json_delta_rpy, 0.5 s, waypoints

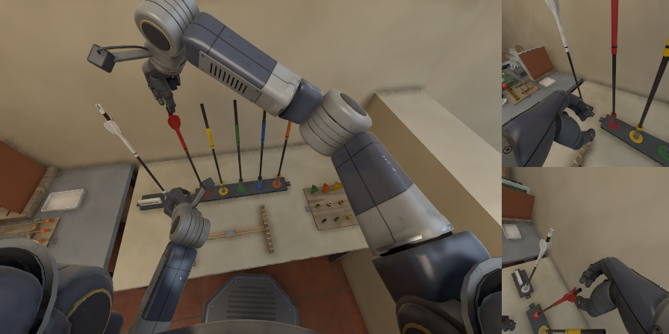R 508 229 501, 4 6 -100, 75 66 7, 24, tips 15 28 125, 24 67 126, 7 67 125, -10 40 63, -21 39 58. L 386 214 217, 45 -10 -89, -42 -90 -11, 22, tips 16 -28 125, 24 -66 125, 7 -65 126, -10 -40 66, -21 -39 60. Base. Camera 107 4 790, 59 2 -81, 4 -100 0

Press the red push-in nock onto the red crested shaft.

{"right": {"position": {"x": -31.5, "y": -61.0, "z": 32.4}, "rotation": {"roll": -0.2, "pitch": 0.0, "yaw": -1.3}, "thumb": {"thumb_x": -0.4, "thumb_y": -0.3, "thumb_z": -0.2}, "index": {"index_x": 0.1, "index_y": 0.1, "index_z": -0.3}, "middle": {"middle_x": 0.1, "middle_y": -0.7, "middle_z": -0.1}, "ring": {"ring_x": 0.0, "ring_y": 0.0, "ring_z": 2.9}, "little": {"little_x": 0.0, "little_y": 0.1, "little_z": 1.4}}, "left": {"position": {"x": -0.2, "y": 0.4, "z": -0.2}, "rotation": {"roll": 0.0, "pitch": 0.1, "yaw": 0.0}, "grip": 0.24, "thumb": {"thumb_x": 0.1, "thumb_y": 0.1, "thumb_z": 0.0}, "index": {"index_x": -0.1, "index_y": -0.9, "index_z": 0.1}, "middle": {"middle_x": -0.8, "middle_y": -0.7, "middle_z": 0.1}, "ring": {"ring_x": 0.0, "ring_y": 0.0, "ring_z": 0.2}, "little": {"little_x": 0.7, "little_y": -0.2, "little_z": -0.7}}}
